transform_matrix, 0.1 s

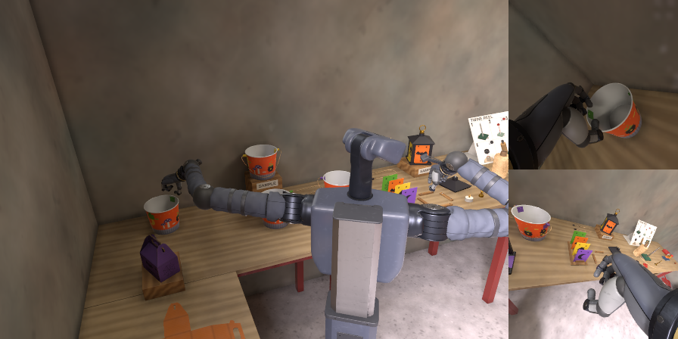R 462 -269 290, 10 20 -97, 100 -1 10, 15, tips 17 26 106, 17 68 108, 6 43 74, -10 41 66, -21 39 60. L 329 884 219, 2 25 -97, -9 -96 -25, 15, tips 17 -26 106, 17 -68 108, 7 -44 74, -10 -40 66, -21 -39 60. Base. Camera -1022 -19 1063, 85 30 -43, 29 -95 -7
right matrix: -0.011 0.995 0.098 0.462 0.979 -0.009 0.205 -0.269 0.205 0.098 -0.974 0.290; gripper: 0.015; thumb: 0.017 0.026 0.106; index: 0.017 0.068 0.108; middle: 0.006 0.043 0.074; ring: -0.010 0.041 0.066; little: -0.021 0.039 0.060
left matrix: 0.995 -0.094 0.019 0.329 -0.095 -0.964 0.248 0.884 -0.004 -0.249 -0.969 0.219; gripper: 0.015; thumb: 0.017 -0.026 0.106; index: 0.017 -0.068 0.108; middle: 0.007 -0.044 0.074; ring: -0.010 -0.040 0.066; little: -0.021 -0.039 0.060
base: 0.000 0.000 0.000

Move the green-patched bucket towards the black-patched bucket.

right matrix: -0.010 0.995 0.095 0.461 0.979 -0.009 0.205 -0.270 0.205 0.095 -0.974 0.290; little: -0.021 0.039 0.059
left matrix: 0.996 -0.088 0.019 0.331 -0.090 -0.963 0.256 0.886 -0.004 -0.256 -0.967 0.183; thumb: 0.017 -0.025 0.107; index: 0.018 -0.068 0.108; little: -0.022 -0.039 0.059
